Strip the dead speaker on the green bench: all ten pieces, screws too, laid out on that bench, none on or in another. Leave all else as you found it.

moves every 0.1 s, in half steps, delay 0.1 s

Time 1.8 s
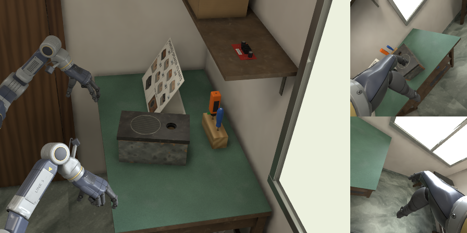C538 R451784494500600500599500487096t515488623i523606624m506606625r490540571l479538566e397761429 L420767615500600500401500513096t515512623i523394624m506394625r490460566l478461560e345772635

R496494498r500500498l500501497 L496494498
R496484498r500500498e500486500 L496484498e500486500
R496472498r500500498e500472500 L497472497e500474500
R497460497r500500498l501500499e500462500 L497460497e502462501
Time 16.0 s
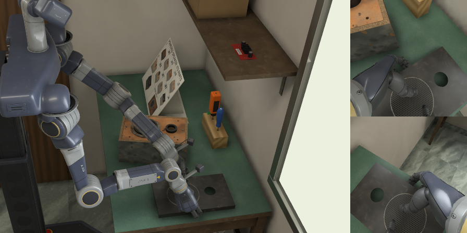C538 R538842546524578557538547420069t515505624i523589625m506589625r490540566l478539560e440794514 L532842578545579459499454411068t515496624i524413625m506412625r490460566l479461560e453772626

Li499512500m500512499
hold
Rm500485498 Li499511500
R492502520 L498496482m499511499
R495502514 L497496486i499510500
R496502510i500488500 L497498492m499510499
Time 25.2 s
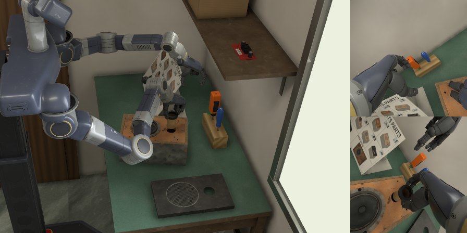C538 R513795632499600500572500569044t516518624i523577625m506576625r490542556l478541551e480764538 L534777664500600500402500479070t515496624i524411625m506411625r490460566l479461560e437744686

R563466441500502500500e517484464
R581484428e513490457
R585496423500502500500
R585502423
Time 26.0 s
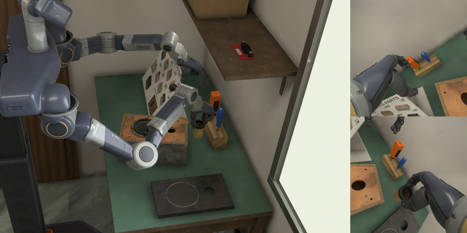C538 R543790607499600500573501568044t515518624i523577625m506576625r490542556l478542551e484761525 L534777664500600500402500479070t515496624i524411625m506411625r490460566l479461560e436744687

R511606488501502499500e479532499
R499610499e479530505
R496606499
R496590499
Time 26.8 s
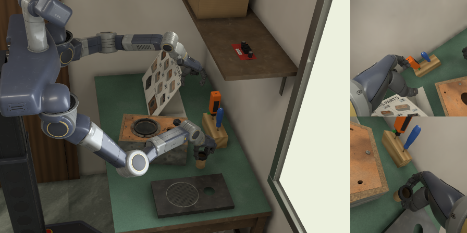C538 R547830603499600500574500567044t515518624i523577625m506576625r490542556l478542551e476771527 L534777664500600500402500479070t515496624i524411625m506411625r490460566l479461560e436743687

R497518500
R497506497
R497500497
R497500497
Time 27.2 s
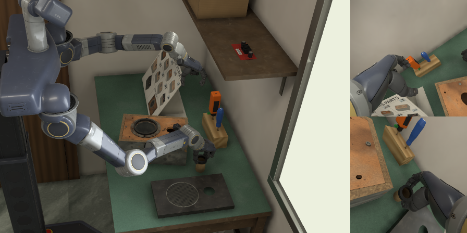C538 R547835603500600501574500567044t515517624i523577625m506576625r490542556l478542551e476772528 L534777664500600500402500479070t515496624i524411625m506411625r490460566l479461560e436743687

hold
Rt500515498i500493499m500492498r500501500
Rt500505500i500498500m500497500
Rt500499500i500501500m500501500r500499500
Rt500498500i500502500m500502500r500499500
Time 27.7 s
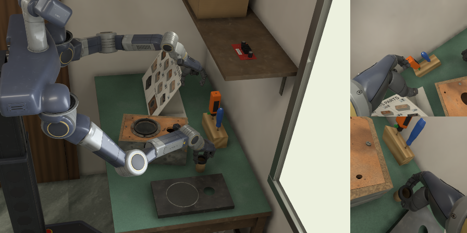C538 R547835603500600501574500567045t515517624i524577625m506576625r490543556l478542551e476772528 L534777664500600500402500479070t515496624i524411625m506411625r490460566l479461560e436743686

Rt500497500i500503500m500503500
Rt500496500i500504500m500504500
Rt500494500i500506500m500506500r500499502l501498503
Rt500496500i500504500r500499506l500499503
Rl501498506
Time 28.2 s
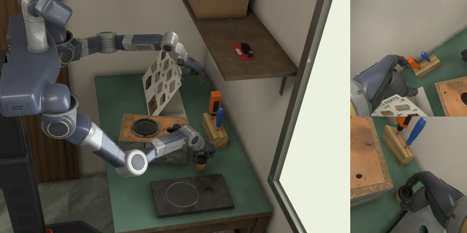C538 R547835603499600501574500567056t515511624i524583626m506582626r490541556l478542551e476772528 L535777664500600500402500479070t515496624i524411625m506411625r490460566l479461560e436744686

Rl500499504
Rr500500502
Rr500500502l500500502
Rr500500502
Rr500500502l501500502
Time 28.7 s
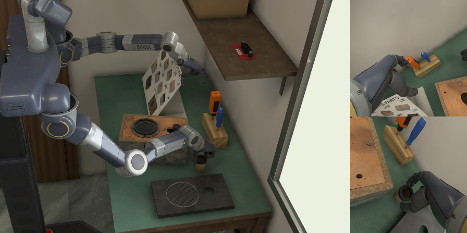C538 R547835603500600501574500567060t515509624i524584626m506585625r490541563l478540558e476772528 L534777664500600500402500479070t515496624i524411625m506411625r490460566l479461560e436743687

Rr500500502
Rr500500502
hold
hold
R498498496
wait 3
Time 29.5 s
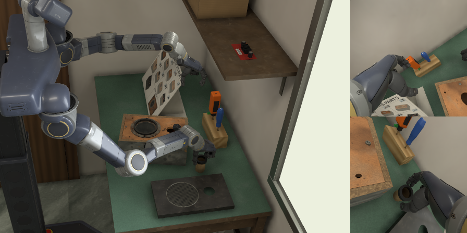C538 R547835603500600501574500567060t515509624i524584626m506585625r490541566l479540559e476772528 L534777664500600500402500479070t515496624i524411625m506411625r490460566l479461560e436743687

R497478497 L520498505i500499500m500499500
R493456496 L547500514
R481444485499496499500 L577504523
R465442476500490500500e497504456 L596514526
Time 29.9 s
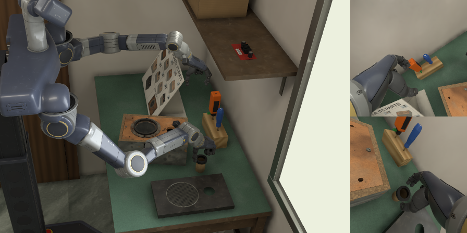C538 R546829602500600501574500568060t515509624i524584626m506585625r490541566l479540559e476772526 L542777667500600500402500479070t515496624i524410625m506410625r490460566l479461560e440742684

R449440467499484501500 L592530525
R438436459499482501500 L576544521
R428432455500480500500 L557544518
R420430451500478500500 L539536511
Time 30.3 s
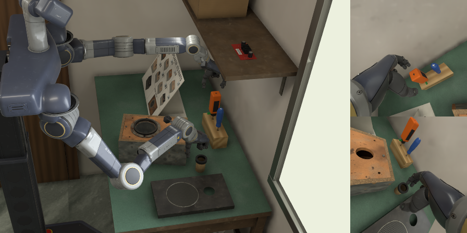C538 R536815595500600500566500575060t515509624i524584626m506585625r490541566l479540559e473775515 L561785672499600499402499479071t515496624i524410625m506410625r490460566l479461560e455739671

R413440447500476503500e468514446 L519522506
R407454441499476504500e460516446
R401476439499474501500e443524453 L499500501
R399498439499472501500
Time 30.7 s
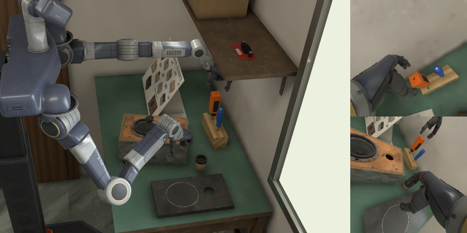C538 R517804583500600501552499585060t515509624i524584626m506585626r490541566l479540559e464779503 L565789674500600500402500479071t515496624i524410625m506410625r490460566l479461560e461737662

R404512441497472503500
R414516445497474503500
R432514459500480503500 L496498499
R454510473500486503500
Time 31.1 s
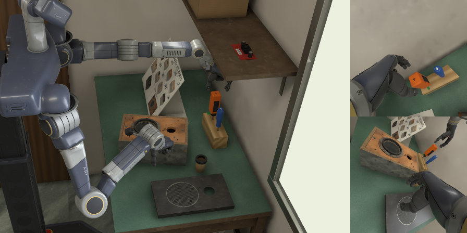C538 R498806571500600500535500594060t515509624i524584626m506585626r490541566l479540559e445787496 L565789674500600500402500479071t515496624i524410625m506410625r490460566l479461560e461737662

R474506487499492501500
R488504495
hold
hold
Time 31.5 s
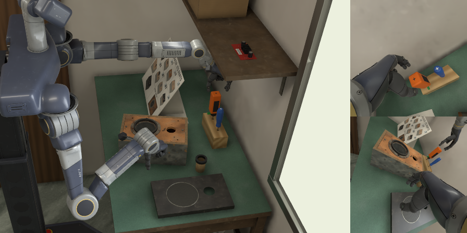C538 R494807568500600500530500595060t515509624i524584626m506585625r490541566l479540559e438790496 L565789674500600500402500479071t515496624i524410625m506410625r490460566l479461560e461737662

R499498499
hold
hold
L493498499
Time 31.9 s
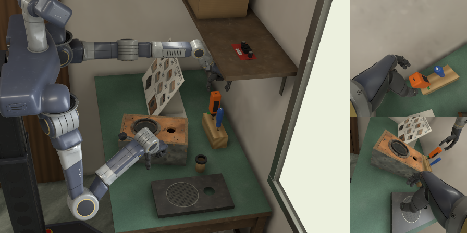C538 R494807568500600500530500595060t515509624i524584626m506585625r490541566l479540559e438790496 L565789674500600500402500479071t515496624i524410625m506410625r490460566l479461560e461737662

hold
L494498500
hold
hold
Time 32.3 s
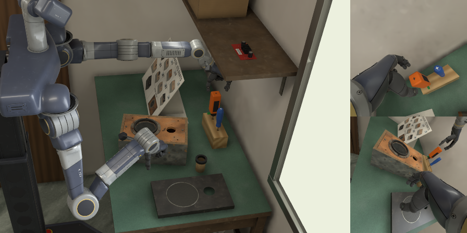C538 R494807568500600500530500595060t515509624i524584626m506585625r490541566l479540559e438790496 L565789674500600500402500479071t515496624i524410625m506410625r490460566l479461560e461737663

L494504497500498500500t500494500i500506500m500505500
L494512497
L493522499500498500500i500506500m500505500
L493532499500496500500t500495500i500505500m500505500
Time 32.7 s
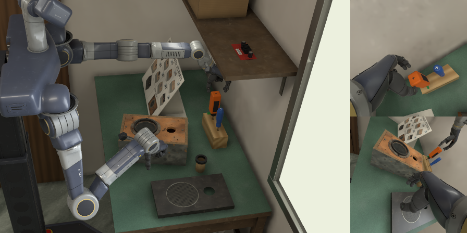C538 R494807568500600500530500595060t515509624i524584626m506585626r490541566l479540559e438790496 L565791674500600500402500478061t515491624i524416625m506415625r490460566l479461560e461738663

L493538499t500495500i500505500m500505500
L494540497i500505500m500505500
L494538497t500496500i500505500m500505500
L494534497t500496500i500505500m500505500
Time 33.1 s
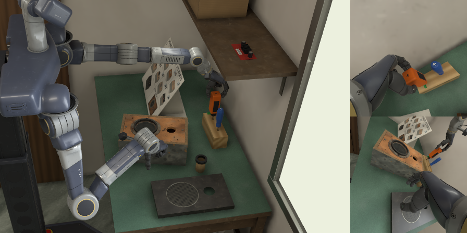C538 R494807568500600500530500595060t515509624i524584626m506585625r490541566l479540559e438790496 L564800674500600500403500476050t515486624i524421625m506420625r490460566l479461560e461742661

L496524499t500496500i500505500m500505500
L496516499t500496500i500505500m500505500
L496508499t500496500i500505500m500505500
Lt500496500i500499500m500501500
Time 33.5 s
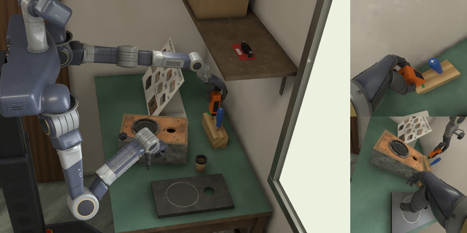C538 R494807568500600500530500595060t515509624i524584626m506585625r490541566l479540559e438790496 L564805674500600500403500476040t515482624i524427625m506426625r490460566l479461560e461743659

Lt501492499i499504499m500504499
Lt502473493i498514497m500513496r500500498l500499498
Lt504457483i498524493m499522491r500500497l501500497
Lt505453479i498526492m499524490l501500497
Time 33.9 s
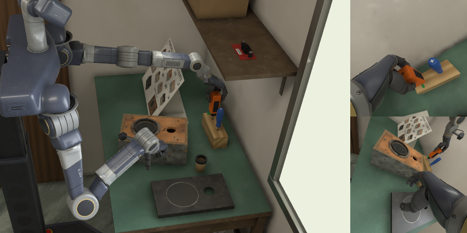C538 R494807568500600500530500595060t515509624i524584626m506585625r490541566l479540559e438790496 L564805674500600500403500476036t515479624i523428625m507428625r490460565l479461559e461743658

Lt506452477i497527491m499525489r500500497l501500497
Lr500500497
Ll500500498
Lr500500497l500500498
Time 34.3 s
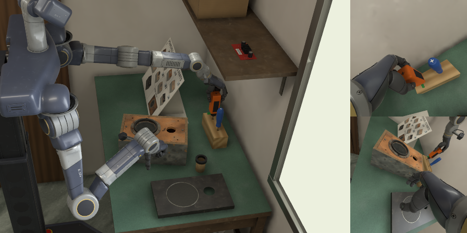C538 R494807568500600500530500595060t515509624i524584626m506585625r490541566l479540559e438790496 L564805674500600500403500476035t515478624i524428625m507428625r490460561l479461555e461744658

L496496499
L496480499r500499497l500499498
L496458499t505455480i497525492m498524491l500499498
L496438499t504462485i498521494m498520493r499499498e494476521
L494430497t505458483i497523493m498522492r499499498l500499499e496470519
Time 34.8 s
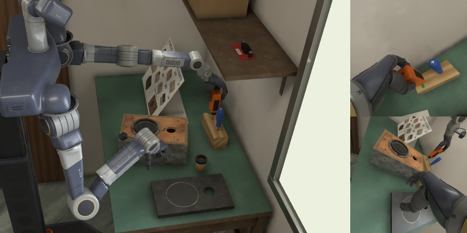C538 R494807568499600500530500595060t515509624i524584626m506585626r490541566l479540559e438790496 L564802674500600500403500476035t515478624i524428625m507428625r491459558l479460552e461743660

L494430497t506454479i497526492m498525490l500499499e502470513
L493432496t506452477i497527491m499526489r500499499
L481436494r500498499
L467440489500502500500
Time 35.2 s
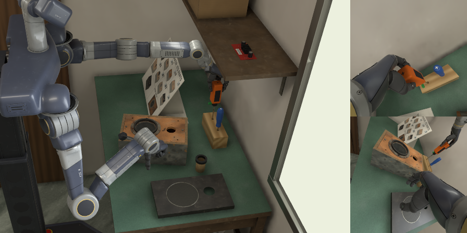C538 R494807568500600500530500595060t515509624i524584626m506585625r490541566l479540559e438790496 L564788674500600500403500476035t515479624i524428625m506428625r490458556l478459551e459737665

L444442484500506500500
L426442477499508499500
L417444475497508500500e447500557
L418446473499508501500e451494547
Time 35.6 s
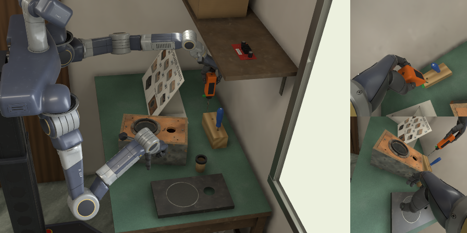C538 R494807568500600500530500595060t515509624i524584626m506585626r490541566l479540559e438790496 L553776670501600500402501479035t515479624i526429625m509428625r490457556l478459551e450738677

L421446473499508501500e455492540
L422448472499510501500
L420452472499510501500
L415460471499508501500
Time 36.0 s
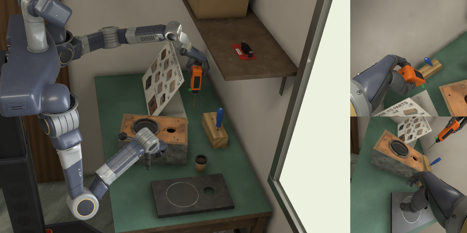C538 R494807568500600500530500595060t515509624i524584626m506585625r490541566l479540559e438790496 L536765665501600500401501486035t515479624i526429625m509428625r490457556l478459551e439737687

L410474471499510501500e454504526
L408488470499510501500e446512526
L408504470499510501500t507452477e446520520
L410516471499510501500e444528516
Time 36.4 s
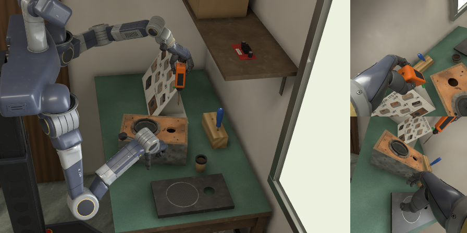C538 R494807568500600500530500595060t515509624i524584626m506585625r490541566l479540559e438790496 L517760659501600500400501492035t515479624i526429625m509428625r490457556l478459551e427738693

L411524469499510501500e442532512
L411526469499510501500e441534508
L415524471499510501500e442532504
L421522473499508501500e445532501
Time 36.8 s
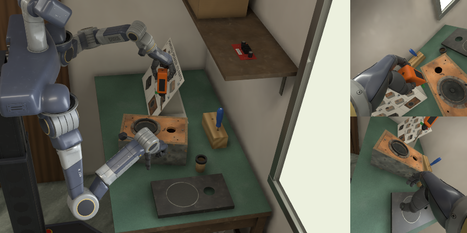C538 R494807568500600500530500595060t515509624i524584626m506585626r490541566l479540559e438790496 L498764653501600500400501499035t516479624i526429625m509428625r490457556l478459551e414745696

L438514478499506501500e460522499
L460508485500504500500e474514498
L481504491e490506499
hold
